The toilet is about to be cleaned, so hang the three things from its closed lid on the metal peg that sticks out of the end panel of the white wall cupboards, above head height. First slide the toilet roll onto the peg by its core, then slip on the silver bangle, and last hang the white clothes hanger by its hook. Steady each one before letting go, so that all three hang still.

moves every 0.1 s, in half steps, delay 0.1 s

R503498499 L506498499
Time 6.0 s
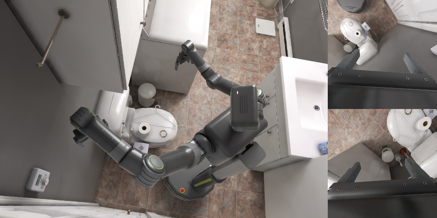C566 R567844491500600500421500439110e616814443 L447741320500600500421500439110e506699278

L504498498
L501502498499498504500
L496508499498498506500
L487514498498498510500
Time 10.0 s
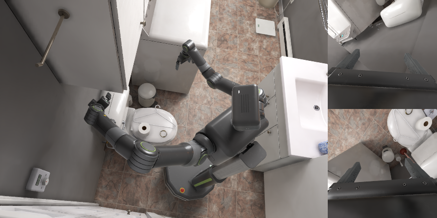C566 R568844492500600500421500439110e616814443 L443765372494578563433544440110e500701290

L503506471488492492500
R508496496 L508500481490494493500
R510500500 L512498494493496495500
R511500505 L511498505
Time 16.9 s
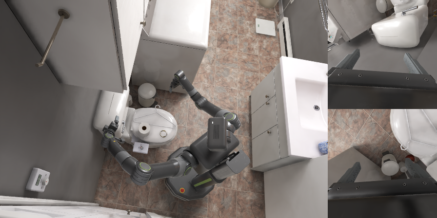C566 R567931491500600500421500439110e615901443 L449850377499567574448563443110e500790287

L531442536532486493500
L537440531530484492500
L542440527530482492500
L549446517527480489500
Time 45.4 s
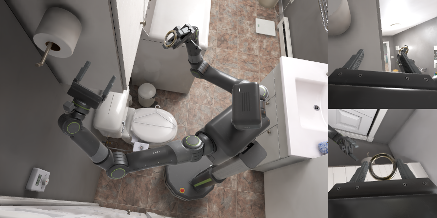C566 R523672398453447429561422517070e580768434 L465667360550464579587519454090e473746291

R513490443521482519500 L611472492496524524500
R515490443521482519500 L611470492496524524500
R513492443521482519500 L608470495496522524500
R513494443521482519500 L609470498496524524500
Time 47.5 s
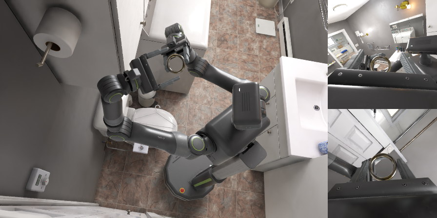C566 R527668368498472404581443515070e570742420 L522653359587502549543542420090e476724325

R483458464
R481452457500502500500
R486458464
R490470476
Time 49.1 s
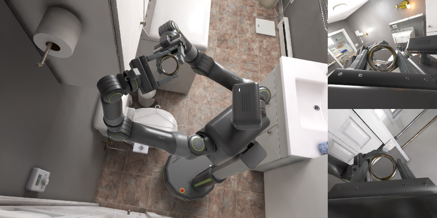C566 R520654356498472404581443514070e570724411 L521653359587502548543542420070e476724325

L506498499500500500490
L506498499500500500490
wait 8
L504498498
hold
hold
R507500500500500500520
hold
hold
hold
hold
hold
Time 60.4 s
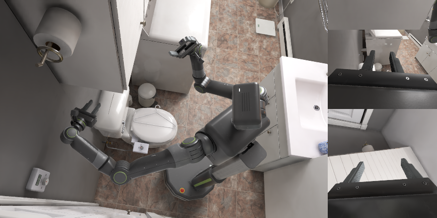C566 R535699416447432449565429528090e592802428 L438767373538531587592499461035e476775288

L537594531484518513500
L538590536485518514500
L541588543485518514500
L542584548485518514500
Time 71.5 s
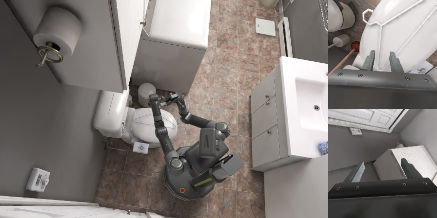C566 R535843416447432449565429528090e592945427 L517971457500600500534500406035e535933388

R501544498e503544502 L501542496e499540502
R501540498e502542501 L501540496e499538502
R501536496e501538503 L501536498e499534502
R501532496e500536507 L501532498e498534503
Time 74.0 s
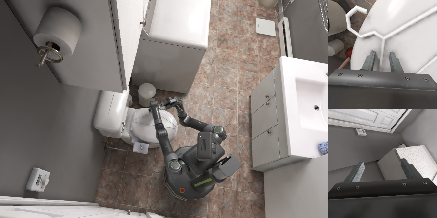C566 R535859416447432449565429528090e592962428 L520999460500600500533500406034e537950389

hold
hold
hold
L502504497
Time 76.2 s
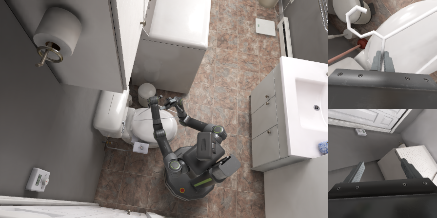C566 R535859416447432449565429528090e592962428 L516968461498598518557516419007e533948389

L499496497
L496482502504494498500
L490464508509488497500
L483444515513482495500
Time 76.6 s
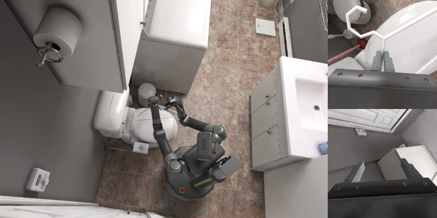C566 R535859416447432449565429528090e592962428 L515966461498598519559516421007e532947389

L476426517518478491500
L474412516521476490500
L473404515524474490500
L475396512524476490500
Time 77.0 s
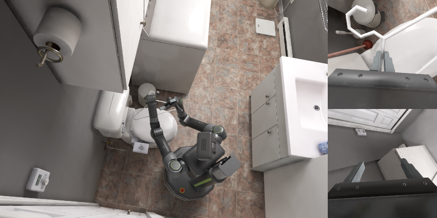C566 R535859416447432449565429528090e592962428 L510951465500595531572522434007e526940389

L478394507522478489500
L480394501522480489500
L479394495524482490500
L476394488523484492500
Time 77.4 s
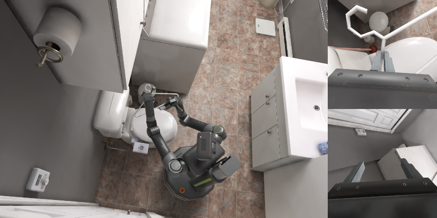C566 R535859416447432449565429528090e592962428 L505928467501588547584525452007e518929389

L476396481522486493500
L474398475519488496500
L471402468518490498500
L467404463519492501500
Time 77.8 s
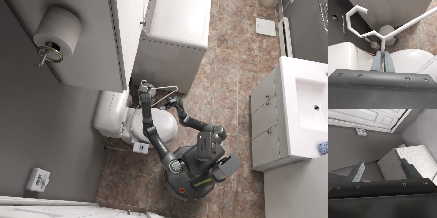C566 R535859416447432449565429528090e592962428 L499905463499579561590528466007e511919386

L462410457519494504500
R501498498 L458416449517494507500
L454420444516494509500
L449426440515496510500
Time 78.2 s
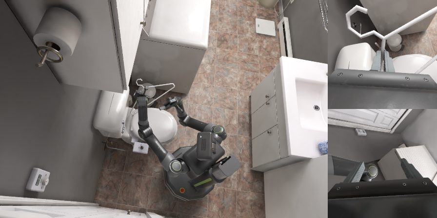C566 R535859416447432449565429528090e592962428 L489883452492568573591535476007e500908378

L447432436513496514500
L447436432511496515500
L447438429511496515500
L445442428510494514500
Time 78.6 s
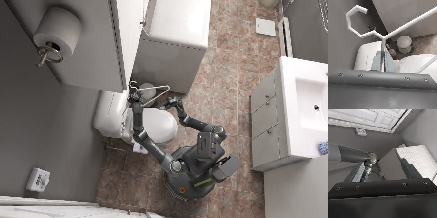C566 R535859416447432449565429528090e592962428 L477868438484560579587546483007e490902367

L446446426510494514500
L449448423509494516500
L449448419509494516500
L452450418509494516500
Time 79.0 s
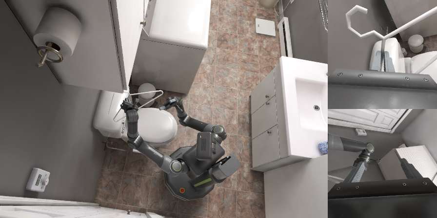C566 R535859416447432449565429528090e592962428 L466858423475552581582556490007e484898357

L453452416507494515500
L458452417506494516500
L460452414506494516500
L462452411507494515500
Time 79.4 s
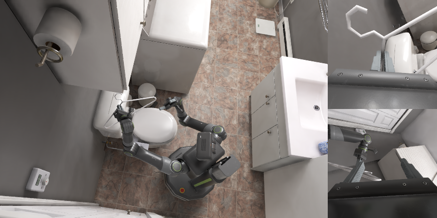C566 R535859416447432449565429528090e592962428 L454846402464543583574567497007e477892339

L465454410507494515500
L468456410507494515500
L471454409507494515500
L475454407507494515500
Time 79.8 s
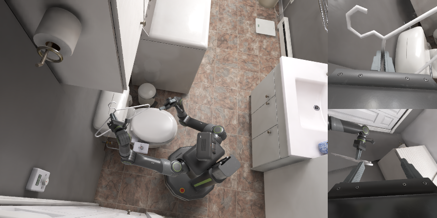C566 R535859416447432449565429528090e592962428 L447838385457536583568574503007e475889327

L477456406510492514500
L478458405510492514500
L480458403507494515500
L482456403507494515500
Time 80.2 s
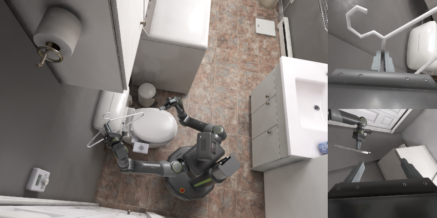C566 R535859416447432449565429528090e592962428 L440828364450525583559580511007e475886311

L484458404510494514500
L484460401511494515500
L484460401510494517500
L483462405509494516500
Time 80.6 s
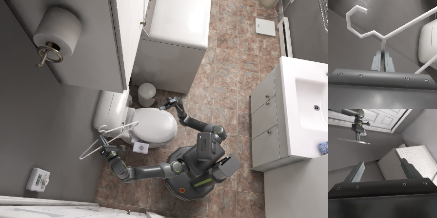C566 R535859416447432449565429528090e592962428 L436819342444514582549585519007e477883297

L484466414510494514500
L485474434508496513500
L488482455506496509500
L495490479
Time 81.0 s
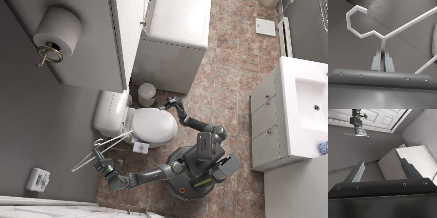C566 R535859416447432449565429528090e592962428 L432813323440502580538588527007e480882287

hold
hold
hold
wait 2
L503496502
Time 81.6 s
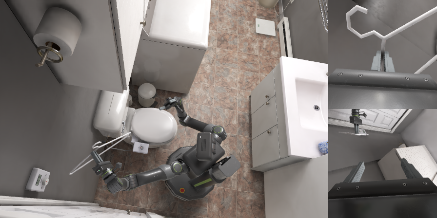C566 R535859416447432449565429528090e592962428 L431812320439500580537589528007e480881286

hold
hold
L504498501
hold
hold
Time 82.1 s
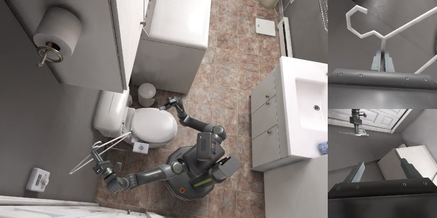C566 R535859416447432449565429528090e592962428 L431812321439500580537589528007e480881286

R503496499 L503494499
R503492499e499492502 L503490499e499494502
R503484499e500484500 L504482501e500488500
R504476498e500476500 L506474499e498480499
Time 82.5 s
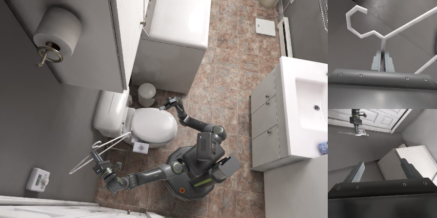C566 R535859416447432449565429528090e592961428 L430811321439500579537589528007e480881287

R504470498e500470500 L506468499e498472499
R503462499e500464500 L503460499e499466502
R503456499e499456502 L503454499e498458506
R504450501e498452506 L504448501e499450512
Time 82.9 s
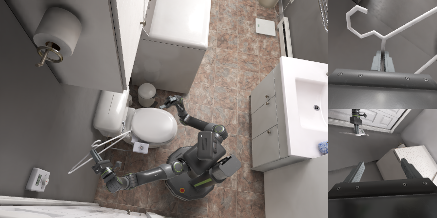C566 R535852416447432449565429528090e592955428 L431804321439500579537589528007e480874287

R504450501e498452506 L503448499e499450512
R503454499e499454502 L503452499e500456507
R504460498500500500500e498462499 L503460499e498466499
R504462498e499462497 L503462499e499466497
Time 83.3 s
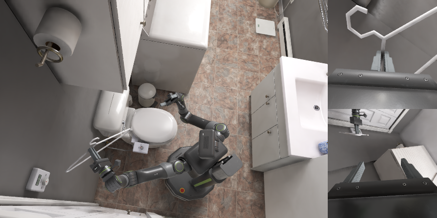C566 R535841416447432449565429528090e591944429 L431794321439500580537589528007e480863289

R503460499e498460499 L503458499e498462499
R503458499e498458499 L504456501e499460502
R503460499e498460499 L506458499e498464499
R503458499e500460500 L504456498e499462502
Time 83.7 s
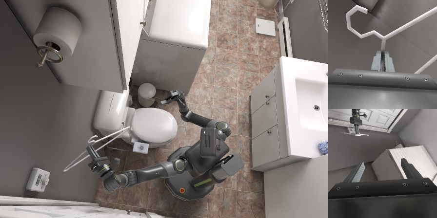C566 R535833416447432449565429528090e591936429 L430785321439500580537589528007e480854289

R503460499e500460500 L503458499e499462502
R506460499e500462500 L504460501e498464499
R504462501e501462498 L504460501e499466497
R503458499e498458499 L504456498e499460502
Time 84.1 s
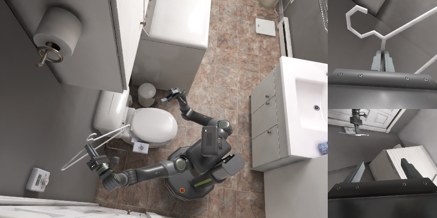C566 R535824416447432449565429528090e592927429 L431776321439500580537589528007e480845289

R503458499e498460499 L504456498e499460502
R504460498e498460499 L504458501e498464499
R504458498e498460499 L504456501e499462502
R504458498e500460500 L503458499e499462502
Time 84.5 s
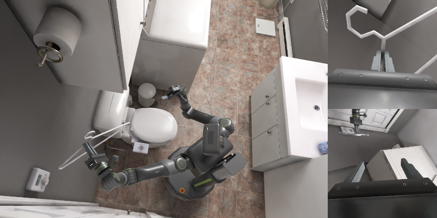C566 R535815416447432449565429528090e592918429 L431767321439500580537589528007e480837289

R504460501e500462500 L504460501e498464499
R504460501e500460500 L506458499e500462500
R503458499e500458500 L504454498e501460503
R504456498e498458499 L503456499e499460502
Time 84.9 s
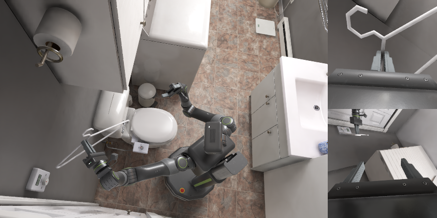C566 R535806416447432449565429528090e592909429 L431758321439500579537589528007e480828289

R504458498e498458499 L504458501e499462502
R504460501e500460500 L506458499e499462502
R504462501e500462500 L506458499e498464499
R504460501e499460497 L504458501e498464499
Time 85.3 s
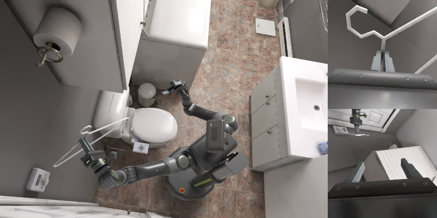C566 R535796416447432449565429528090e592898429 L431748321439500580537589528007e480816289

R504458498e498458499 L503456499e500462500
R504458498e498458499 L504456498e500462500
R504456498e498458499 L506456499e499460502
R503458499e498458499 L504458501e498464499
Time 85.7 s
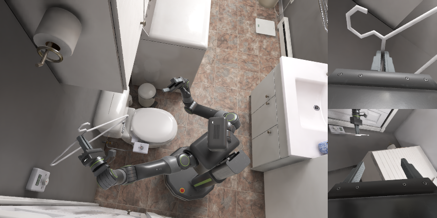C566 R535787416447432449565429528090e592889429 L430739321439500580537589528007e480807289

R504464501e501462496 L504464501e498470492
R504472501e502470494 L504472498e499478484
R504480498e501480496 L504478498e498484492
R504488498e499488497 L504486501e499490502
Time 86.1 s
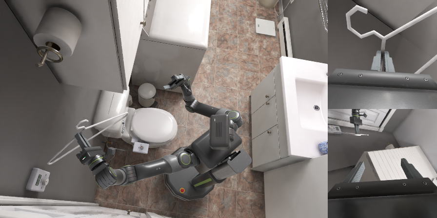C566 R535780416447432449565429528090e592883428 L430733321439500579537589528007e480802287

L504492501
hold
hold
hold
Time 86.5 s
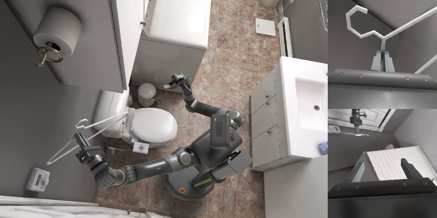C566 R535779416447432449565429528090e592882428 L430731321439500579537589528007e480801287

hold
R504494498 L506494499
R504488498e498490499 L504488501e499494502
R504482501e498482499 L504480501e498486499
R506476499e500474500 L506474499e498478499
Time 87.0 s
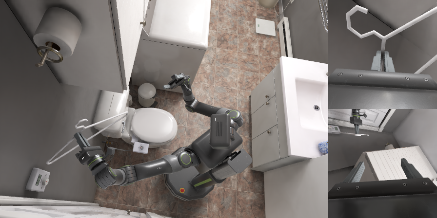C566 R535777416447432449565429528090e592880428 L430730321439500579537589528007e480799287

R506468499e498468499 L506466499e500472500
R503460499e498460499 L506458499e499464502
R503454499e497454501 L506452499e498456506
R504448498e497450505 L504446501e500448514
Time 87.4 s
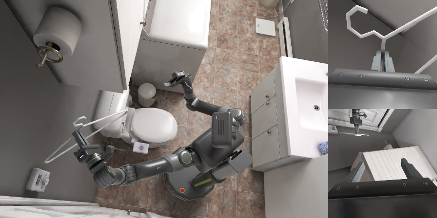C566 R535771416447432449565429528090e592874428 L431723321439500580537589528007e480793287

R506448499e497450505 L504446501e500448514
R504452501e498454503 L504450501e499454509
R504456501e497456501 L504456498e499460502
R504458498e498458499 L504458498e498462499
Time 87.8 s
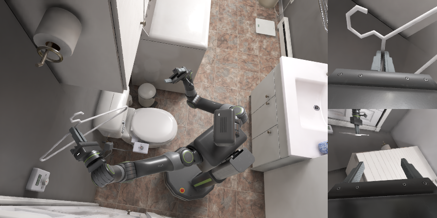C566 R535759416447432449565429528090e592861429 L431711321439500580537589528007e480779289

R504458498e498458499 L504458498e499462502
R506460499e498460499 L506458499e499464502
R506458499e500458500 L504456501e498462503
R506458499e498458499 L504458501e498462499
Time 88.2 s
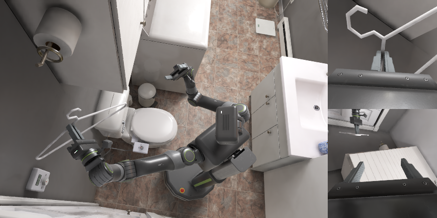C566 R535751416447432449565429528090e592855429 L430704321439500580537589528007e480773289

R506458499e498458499 L506456499e499462502
R503458499e498458499 L506456499e499462502
R503456499e497456501 L506456499e498460503
R506458499e498458499 L506456499e499462502
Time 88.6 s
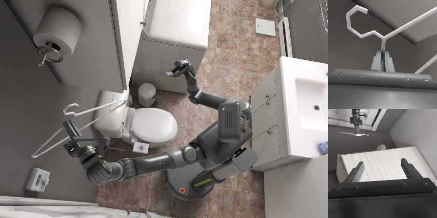C566 R535742416447432449565429528090e592845429 L430694321439500580537589528007e480764289

R506460499e499460497 L504458501e498464499
R506458499e498458499 L504458501e498462499
R504456498e497456501 L506454499e499458504
R504458498e498458499 L506456499e498460503
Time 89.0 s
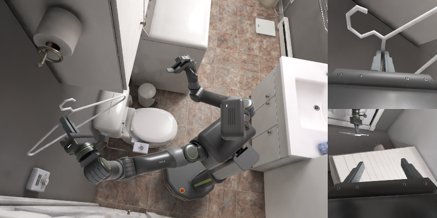C566 R535733416447432449565429528090e592836429 L430685321439500579537589528007e480755289

R504458501e498458499 L506456499e499462502
R504456501e499456502 L506456499e499460502
R506456499e497456501 L506456499e499460504
R506460499e498460499 L504460501e499464502
